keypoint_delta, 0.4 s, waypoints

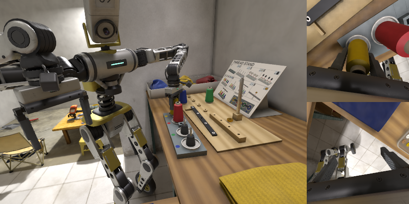R -233 171 305, 0 100 0, -61 0 -79, 110. L 93 327 765, 0 100 0, -64 0 -77, 51. Base. Camera 1208, -3 35 93, 100 9 0

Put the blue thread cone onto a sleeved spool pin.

R500500500 L500487500491500489509501511 B500500500
